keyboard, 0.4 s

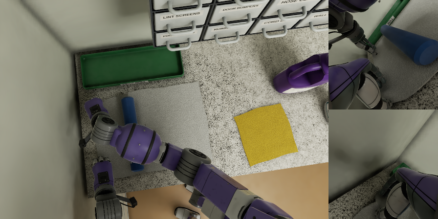R -254 932 128, -7 100 -3, -48 -1 88, 34, tips 14 20 124, 21 67 126, 4 71 125, -13 69 122. L -215 933 -85, -28 96 -1, 17 4 -98, 36, tips 14 -19 124, 20 -72 125, 4 -68 125, -12 -68 122. Base. Camera 951, 1 99 15, 100 -1 0

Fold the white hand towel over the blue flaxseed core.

R> d2 r1 s5 x15 thumb 0 4 0 index 0 -7 -1 middle 0 -3 0 ring 0 -6 0 L> a2 w6 x13 thumb 1 -3 0 index 0 4 0 middle 0 6 0 ring 0 6 0
